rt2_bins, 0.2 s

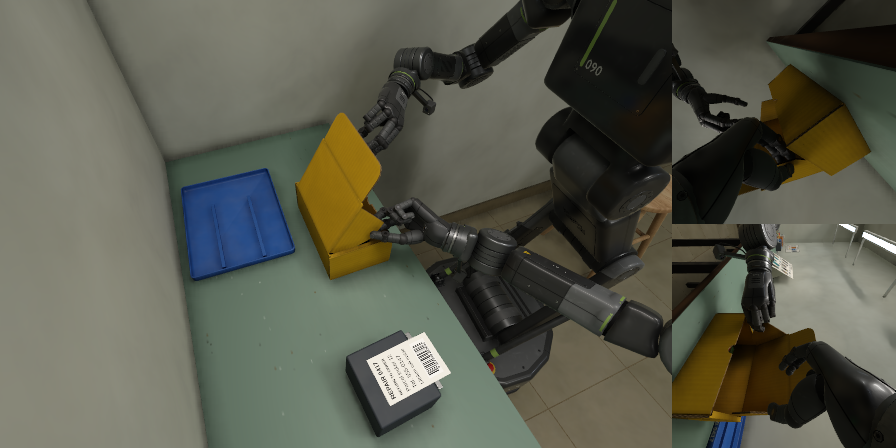R 451 -159 187, 82 10 -57, 7 96 28, 51, tips 15 14 124, 23 80 125, 6 79 125, -10 40 66, -22 40 59. L 481 19 115, 100 -5 4, 5 100 1, 0, tips 15 -37 124, 24 -50 125, 6 -51 124, -10 -43 56, -22 -41 51. Base. Camera 675 424 676, -17 -61 -77, -96 27 0

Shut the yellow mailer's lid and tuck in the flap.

0 124 143 152 159 151 113 121 128 128 128 128 128 128 128 128 128 128 128 128 128 128 128 128 128 128 128 128 128 255 128 127 128 128 128 128 128 128 128 128 128 128 128 128 128 128 128 128
